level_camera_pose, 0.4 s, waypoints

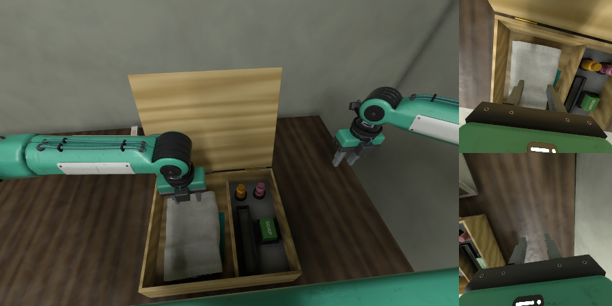R 354 504 406, 0 100 0, 99 0 11, 38. L -117 521 288, -2 100 8, 99 1 14, 48. Base. Head -6 49. Camera 686, 0 75 66, 100 0 0
R589626351500600500599500511038 L471630322498600508599501514048 B500500500 E500500

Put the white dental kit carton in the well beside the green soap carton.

R588626351500600500599500511038 L435628332497599513599501517052
